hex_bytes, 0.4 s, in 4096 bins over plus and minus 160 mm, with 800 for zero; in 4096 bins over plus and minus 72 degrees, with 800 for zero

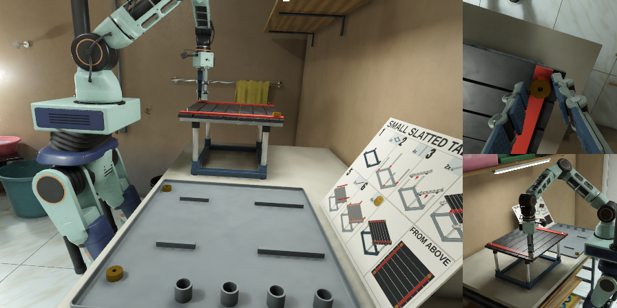R -126 112 1297, 0 100 -1, -48 0 88, 35. Base. Camera 362, 1 28 96, 100 -5 0

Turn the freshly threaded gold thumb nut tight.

7FA80480A8007FF6ADBEC800800800
